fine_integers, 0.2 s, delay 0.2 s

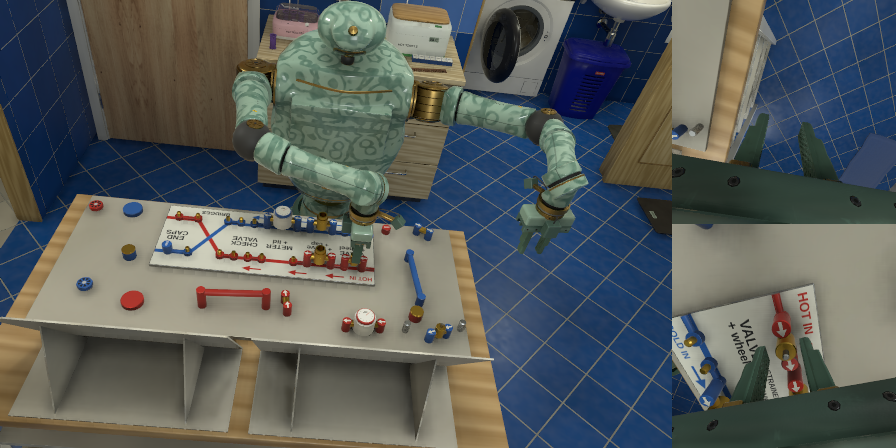R 498 69 82, -1 1 -100, 100 2 -1, 35. L 512 478 173, -1 1 -100, -12 99 1, 34. Base. Camera 1433 -48 1045, -73 5 -68, -4 99 11
49833,6946,8206,-21924,-22316,50,3514,51179,47759,17267,1906,-31273,-139,3434,0,0,0

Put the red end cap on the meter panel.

42928,10951,10505,-19466,-24495,29,4486,51145,47753,17284,1905,-31275,-140,3434,-3,-8,-4
